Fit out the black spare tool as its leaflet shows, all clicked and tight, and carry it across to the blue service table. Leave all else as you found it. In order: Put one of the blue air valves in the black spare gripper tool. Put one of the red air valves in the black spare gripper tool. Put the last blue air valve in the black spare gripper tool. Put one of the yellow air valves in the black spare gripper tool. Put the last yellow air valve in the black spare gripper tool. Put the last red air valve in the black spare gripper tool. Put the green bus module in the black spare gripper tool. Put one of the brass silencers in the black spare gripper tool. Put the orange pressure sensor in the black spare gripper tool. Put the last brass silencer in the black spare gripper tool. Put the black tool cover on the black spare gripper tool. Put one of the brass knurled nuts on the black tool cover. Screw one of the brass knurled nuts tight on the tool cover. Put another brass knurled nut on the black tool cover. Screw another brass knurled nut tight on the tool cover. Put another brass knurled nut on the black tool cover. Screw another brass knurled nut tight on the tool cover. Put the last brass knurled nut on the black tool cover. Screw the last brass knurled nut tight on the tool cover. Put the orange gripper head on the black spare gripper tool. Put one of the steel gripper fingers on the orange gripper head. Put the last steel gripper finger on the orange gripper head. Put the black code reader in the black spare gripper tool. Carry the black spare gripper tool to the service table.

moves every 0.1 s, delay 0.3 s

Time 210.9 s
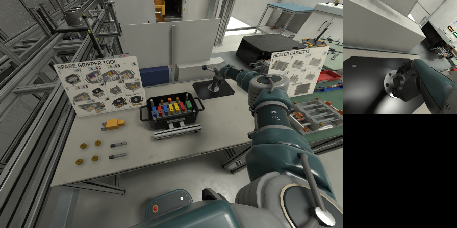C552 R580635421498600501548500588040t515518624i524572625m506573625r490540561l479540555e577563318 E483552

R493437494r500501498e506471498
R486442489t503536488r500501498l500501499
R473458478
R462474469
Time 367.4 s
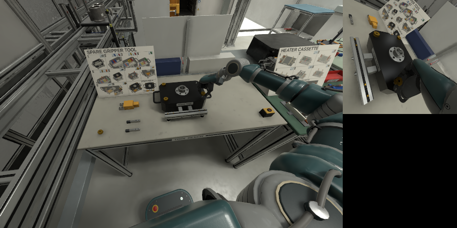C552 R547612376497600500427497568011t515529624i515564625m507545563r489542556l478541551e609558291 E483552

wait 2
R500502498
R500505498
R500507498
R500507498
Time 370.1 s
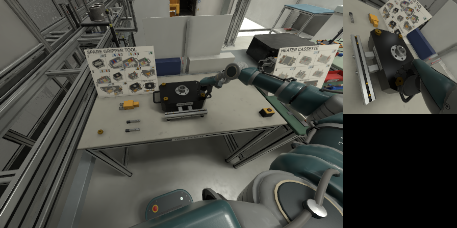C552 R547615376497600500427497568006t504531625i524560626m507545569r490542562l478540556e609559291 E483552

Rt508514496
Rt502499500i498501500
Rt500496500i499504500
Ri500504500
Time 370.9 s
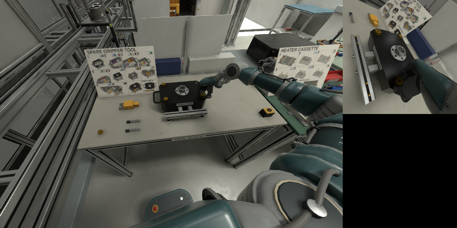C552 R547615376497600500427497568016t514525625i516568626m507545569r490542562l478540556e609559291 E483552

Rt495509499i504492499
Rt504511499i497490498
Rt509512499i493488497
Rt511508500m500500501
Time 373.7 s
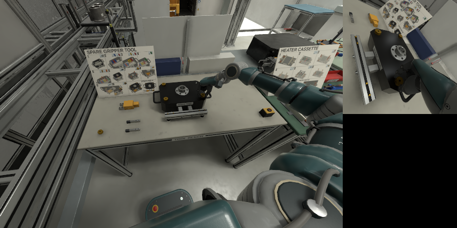C552 R547615376497600500427497568002t502534624i528559625m507545570r490542562l478540556e609559291 E483552

Rt512511496i495490496
Rt511512496i495489496
R499499498i496488496
Rt507513496
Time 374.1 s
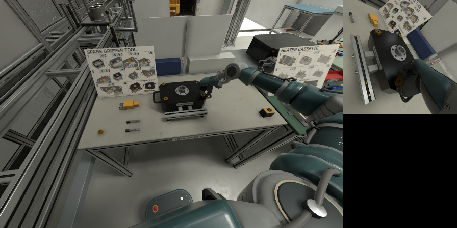C552 R547615376497600500427497568009t508530625i522563626m507545570r490542562l478540556e609559291 E483552

Rt502499500i498502500
Rt500496500i499505500
Rt499496500i500504500
Rt494498500i505502500
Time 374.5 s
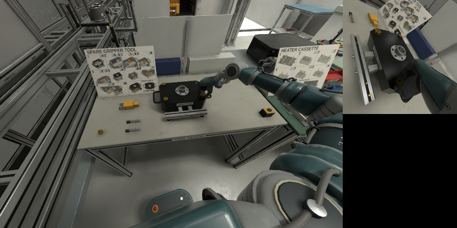C552 R547615376497600500427497568011t514529624i516564626m507545570r490542562l478540556e609559291 E483552

Rt489502500i511498500
Rt486506500i514494500
Rt489508499i510492499
Rt497509499i503492499
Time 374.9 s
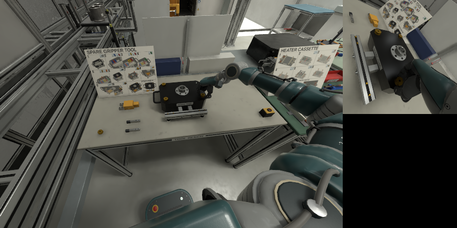C552 R547615376497600500427497568017t510525624i519568626m507545570r490542562l478540556e609559291 E483552

Rt505511499i496490498
Rt510512499i493488497
Rt511507500i494491498
Rt511507499
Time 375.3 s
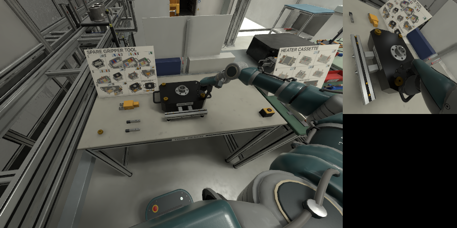C552 R547615376497600500427497568003t499534624i530559625m507545570r490542562l478540556e609559291 E483552

Rt511507499i495492497
Rt512508498i495491496
Rt512509497i494491495
Rt512510497i494491496
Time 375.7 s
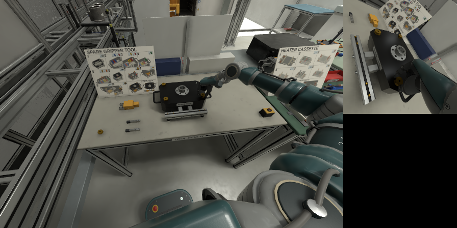C552 R547615376497600500427497568003t502534624i527559626m507545570r490542562l478540556e609559291 E483552

Rt512511497i494490496
Rt512512496
Ri498488496
Rt503499500i497500500
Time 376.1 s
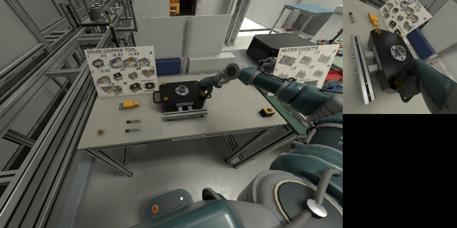C552 R547615376497600500427497568009t507530624i521563626m507545570r490542562l478540556e609559291 E483552

Rt501496500i498503500
Rt500495500i499504500
Rt497497500i503503500
Rt491501500i509500500
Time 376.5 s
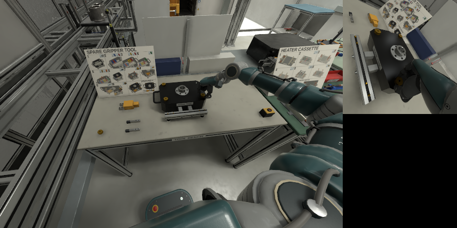C552 R547615376497600500427497568012t514528624i515565626m507545570r490542562l478540556e609559291 E483552

Rt486505500i513495500
Rt487508500i513493500
Rt494508499i507492499
Rt503510499i499490498
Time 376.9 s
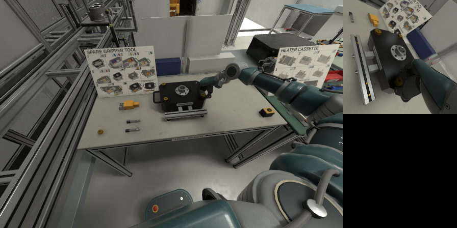C552 R547615376497600500427497568016t508525624i521568626m507545570r490542562l478540556e609559291 E483552

Rt509512499i494488497
Rt510511499i493488497
Rt510507499i494492497
Rt511507499
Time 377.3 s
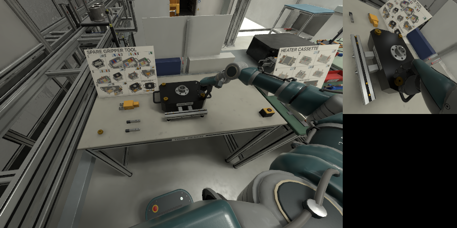C552 R547615376497600500427498568002t500535624i530558625m507545570r490542562l478540556e609559291 E483552

Rt511507498i494492496
Rt512508498i494492496
Rt512509497i494491496
Rt512510497i494490496
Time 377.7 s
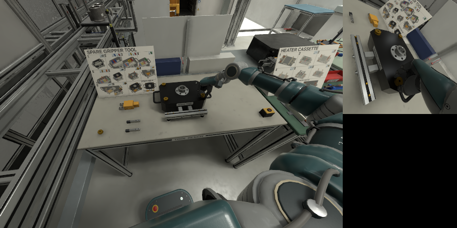C552 R547615376497600500427497568004t502533624i527559625m507545570r490542562l478540556e609559291 E483552

Rt512512496i495489496
Ri496489496
hold
R499499498t501498500i499502500
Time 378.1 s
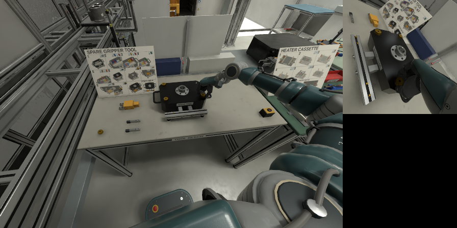C552 R547615376497600500427497568010t510529624i520563626m507545570r490542562l478540556e609559291 E483552

Rt500495500i500505500
Rt498496500i502504500
Rt492498500i506501500
Rt487503500i512497500
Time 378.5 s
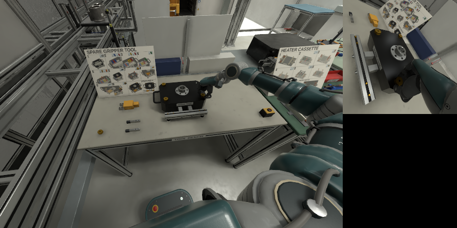C552 R547615376497600500427497568013t515528624i515566625m507545570r490542562l478540556e609559291 E483552

Rt485507500i513493500
Rt491509500i509492500
Rt499510499i501491499
Rt507511499i495489498
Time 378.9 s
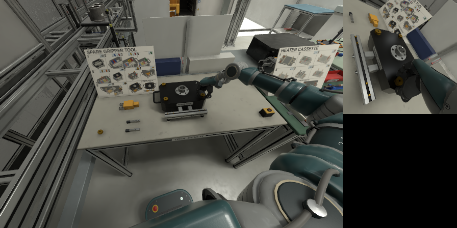C552 R547615376497600500427497568015t504526624i525567626m507545570r490542562l478540556e609559291 E483552

Rt510512498i493488496
Rt511507499i494491497
Rt511507499i495492497
Rt512507499i495492497
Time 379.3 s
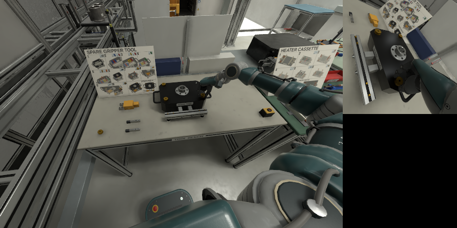C552 R547615376497600500427498568001t500535624i529558625m507545570r490542562l478540556e609559291 E483552

Rt512508498i495492496
Rt512509497i494491496
Rt512510497i494491496
Rt511511496i494490496
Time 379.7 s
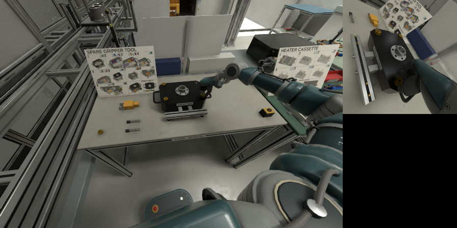C552 R547615376497600500427497568005t503532624i526560626m507545570r490542562l478540556e609559291 E483552

Rt510512496
Rt508513496i497488496
Rt502499500i497501500
Rt501496500i499504500
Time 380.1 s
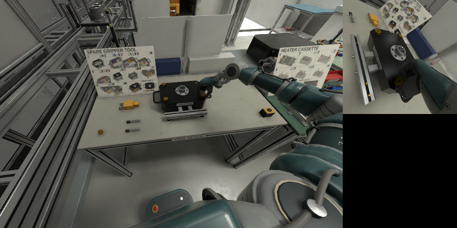C552 R547615376497600500427497568010t511529624i518564626m507545570r490542562l478540556e609559291 E483552

Rt500496500i501504500
Rt496497500i505502500
Rt489501500i510499500
Rt485506500i513495500
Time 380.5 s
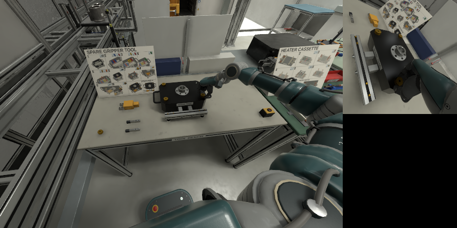C552 R547615375497600500427497568014t514526624i515567626m507545570r490542562l478540556e609559291 E483552

Rt487508500i511493500
Rt496509499i505492499
Rt505511499i498490498
Rt510512499i493488497
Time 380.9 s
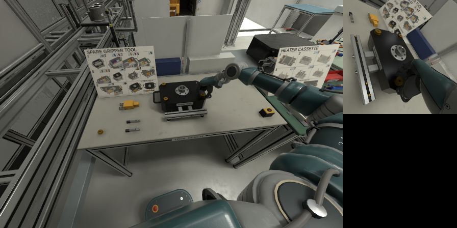C552 R547615376497600500427497568012t501528624i528565626m507545570r490542562l478540556e609559291 E483552

Rt511508500
hold
Rt511507499i495492497
Rt511508498i494492496
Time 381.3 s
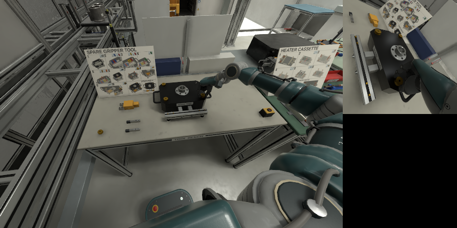C552 R547615376497600500427497568001t500535624i528558625m507545570r490542562l478540556e609559291 E483552

Rt512509497i494492496
Rt512510497i494491496
Rt512511496i494490496
Rt511512496i495489496
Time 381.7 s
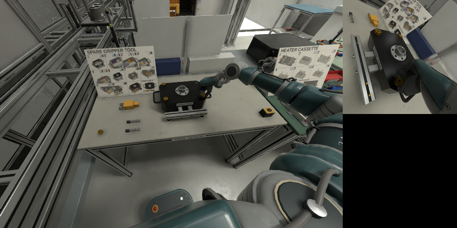C552 R547615376497600500427497568006t504532625i525561626m507545570r490542562l478540556e609559291 E483552

Ri497488496
Rt503500500i497501500
Rt501497500i499503500
Rt500496500i499505500
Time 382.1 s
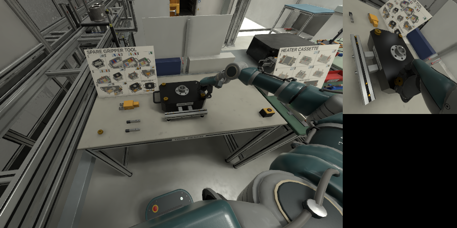C552 R547615376497600500427497568010t512529624i517564626m507545570r490542562l478540556e609559291 E483552

Rt498497499i502503499
Rt492500500i508500500
Rt487504500i513496500
Rt486507500i513493500
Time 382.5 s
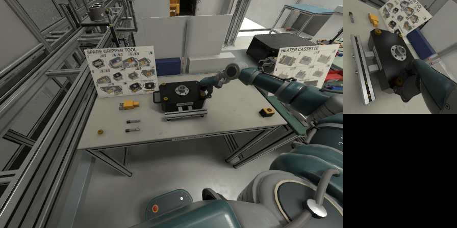C552 R547615376497600500427497568016t514525624i515568626m507545570r490542562l478540556e609559291 E483552

Rt492508500i507492500
Rt501510500i500491499
Rt508512499i494488497
Rt510512498i493488496
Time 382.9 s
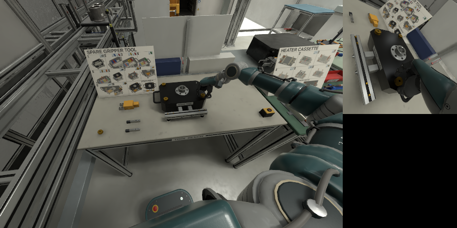C552 R547615376497600500427498568010t499529624i530563625m507545570r490542562l478540556e609559291 E483552

Rt511507499i495492497
Rt511507499i495492497
Rt512507499i495492497
Rt512508497i494492496
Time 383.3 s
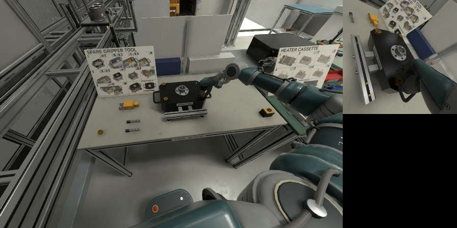C552 R547615376497600500427498568001t500535624i528558625m507545570r490542562l478540556e609559291 E483552

Rt512510497i494491496
Rt512511497i494491496
Rt511512496i495489496
R499499498i496489496
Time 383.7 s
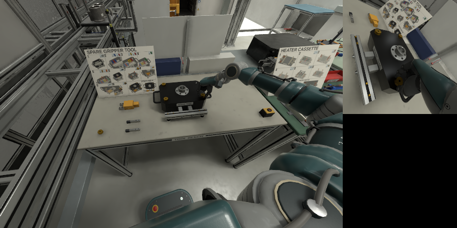C552 R547615376497600500427497568007t506531624i524561626m507545570r490542562l478540556e609559291 E483552

Rt508513496
Rt502499500i497502500
Rt501496500i499505500
Rt499496500i500504500
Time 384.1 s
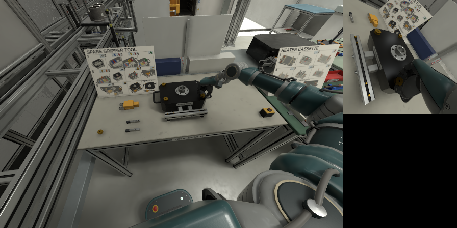C552 R547615376497600500427497568011t513529624i517564625m507545570r490542562l478540556e609559291 E483552

Rt494498500i505502500
Rt488502500i511498500
Rt486506500i514494500
Rt489508499i510492499
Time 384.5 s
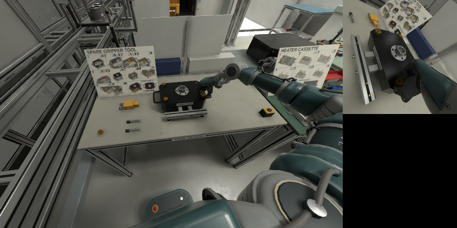C552 R547615376497600500427497568016t514525624i516568625m507545570r490542562l478540556e609559291 E483552

Rt497509499i503492499
Rt505511499i496490498
Rt510512499i493488497
Rt511508500i494491498
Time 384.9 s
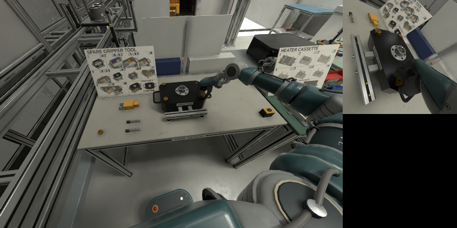C552 R547615376497600500427497568007t498531624i531562625m507545570r490542562l478540556e609559291 E483552

Rt511507499
Rt511507499i495492497
Rt512508498i495491496
Rt512509498i494491496
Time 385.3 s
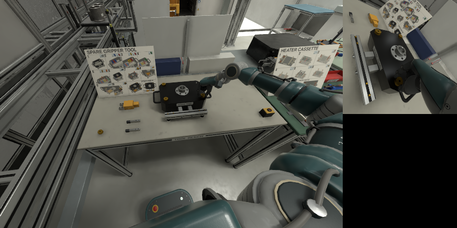C552 R547615376497600500427497568002t501534624i527559626m507545570r490542562l478540556e609559291 E483552

Rt513510497i494491496
Ri494490496
Rt512512496i495489496
hold
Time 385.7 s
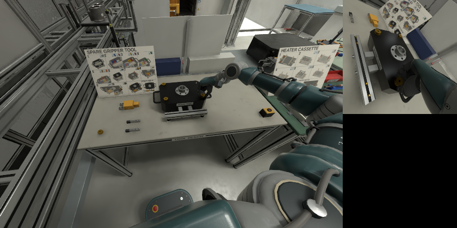C552 R547615376497600500427497568007t505531624i523562626m507545570r490542562l478540556e609559291 E483552

Rt503500499i498501499
Rt501497500i499504500
Rt500496500i500504500
Rt497497500i503503500
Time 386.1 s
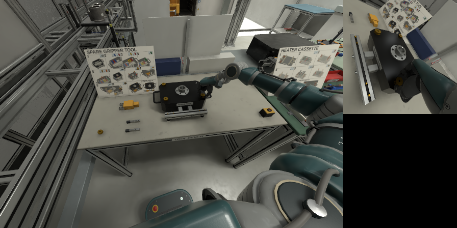C552 R547615376497600500427497568011t514529624i515564626m507545570r490542562l478540556e609559291 E483552

Rt491500500i509499500
Rt486505500i513495500
Rt487508500i513493500
Rt493508499i506492499
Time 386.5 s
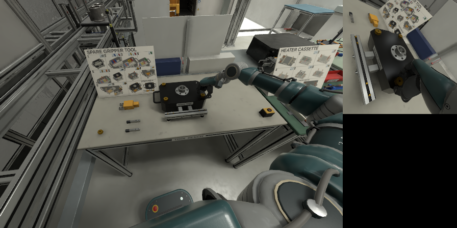C552 R547615376497600500427498568017t512525624i517569625m507545570r490542562l478540556e609559291 E483552

Rt503510499i499491498
Rt509512499i494488497
Rt510511499i493488497
Rt511507500i495492498
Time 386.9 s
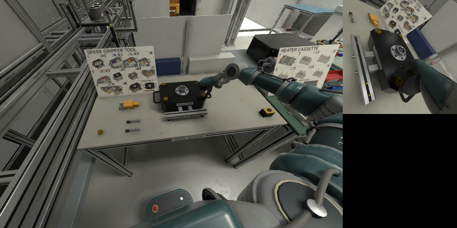C552 R547615376497600500427498568005t498533624i531560625m507545570r490542562l478540556e609559291 E483552

Rt511507499i495492497
Rt512507498i495492496
Rt512508498i494492496
Rt512509497i493491496
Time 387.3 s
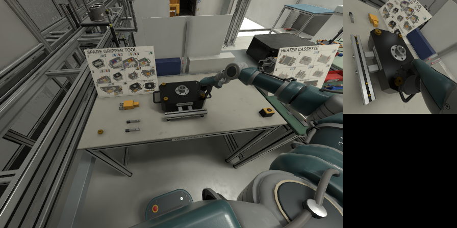C552 R547615376497600500427497568002t501534624i528558626m507545570r490542562l478540556e609559291 E483552

Rt512511496i493491496
Rt511512496i494490496
Rt510513496
hold
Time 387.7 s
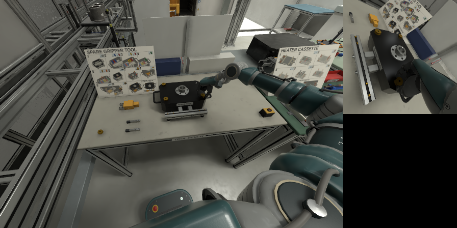C552 R547615376497600500427497568009t507530624i522562626m507545570r490542562l478540556e609559291 E483552

Rt501498500i498502500
Rt500495500i499505500
Rt498496500i501504500
Rt493499500i507501500
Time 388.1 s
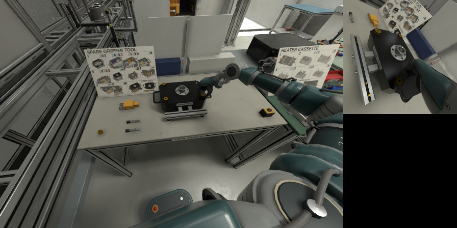C552 R547615376497600500427497568011t514529624i516564625m507545570r490542562l478540556e609559291 E483552

Rt488503500i512497500
Rt486507500i514493500
Rt491508500i509493500
Rt499509499i502492499
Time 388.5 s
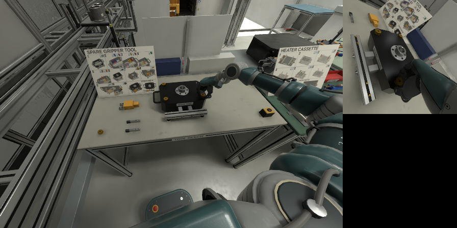C552 R547615376497600500427497568016t510525624i520568625m507545570r490542562l478540556e609559291 E483552

Rt507511499i495489498
Rt510512498i493487496
Rt511508499i494491497
hold
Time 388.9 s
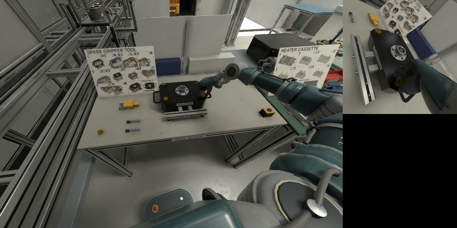C552 R547615376497600500427498568003t500534624i530559625m507545570r490542562l478540556e609559291 E483552

Rt511507499i494492497
Rt511508498i494492496
Rt512509497i494492496
Rt512511497i494491496
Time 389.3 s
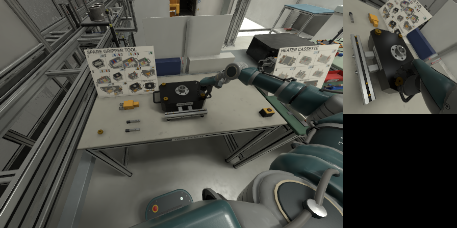C552 R547615376497600500427497568003t502533624i527558625m507545570r490542562l478540556e609559291 E483552

Rt511512496i494490496
Rt510513496i495489496
Rt508513496
Rt502499500i498501500
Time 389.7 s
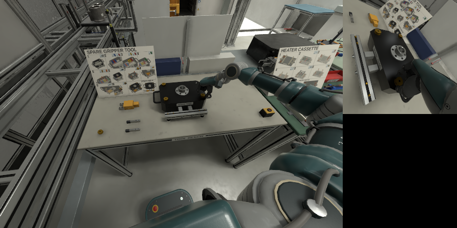C552 R547615376497600500427497568009t509529625i521563626m507545570r490542562l478540556e609559291 E483552

R499499498t500496500i499504500
Ri500505500
Rt495498500i504503500
Rt490501500i510499500
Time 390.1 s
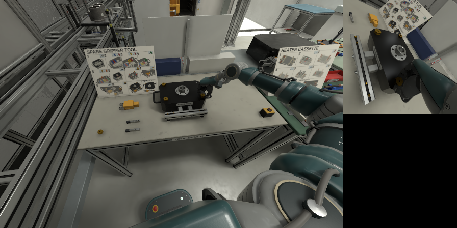C552 R547615376497600500427497568013t514527625i515565626m507545570r490542562l478540556e609559291 E483552

Rt486505500i514494500
Rt488508499i512492499
Rt495509499i504492499
Rt504511499i497490498
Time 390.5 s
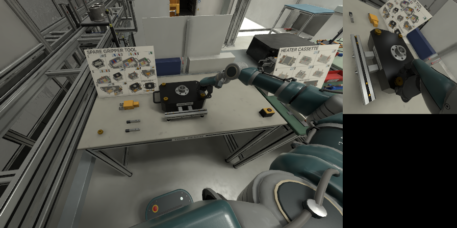C552 R547615376497600500427497568016t507526625i523568626m507545570r490542562l478540556e609559291 E483552

Rt509512499i493488497
Rt511508500i494491498
Rt511507500
Rt511507499i495492497
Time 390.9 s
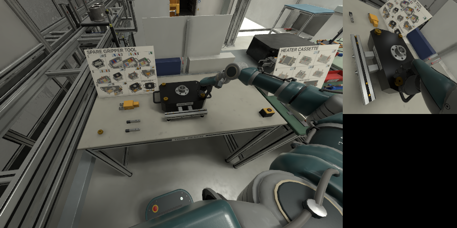C552 R547615376497600500427498568002t500535624i529558625m507545570r490542562l478540556e609559291 E483552

Rt511508498i494492496
Rt512509497
Rt512510497i494491496
Rt512511496i495490496
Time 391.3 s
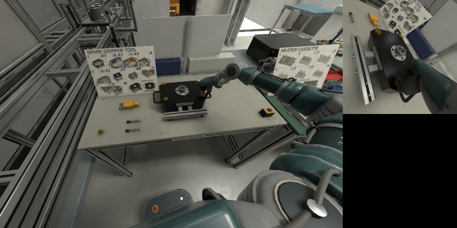C552 R547615376497600500427497568005t503532625i526559626m507545570r490542562l478540556e609559291 E483552

Rt511512496i495489496
hold
Rt503500500i497501500
Rt501498500i499503500
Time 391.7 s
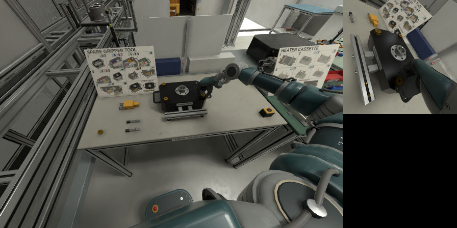C552 R547615376497600500427497568010t510529624i519563626m507545570r490542562l478540556e609559291 E483552

Rt500496500i499505500
Rt498497500i502503500
Rt492499500i507500500
Rt487504500i513496500
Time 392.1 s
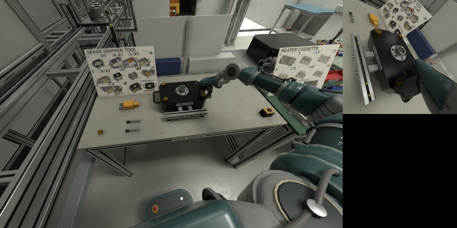C552 R547615376497600500427497568014t514527624i515566626m507545570r490542562l478540556e609559291 E483552

Rt486508500i513493500
Rt492509499i508492499
Rt501510499i500491498
Rt508511499i494489497
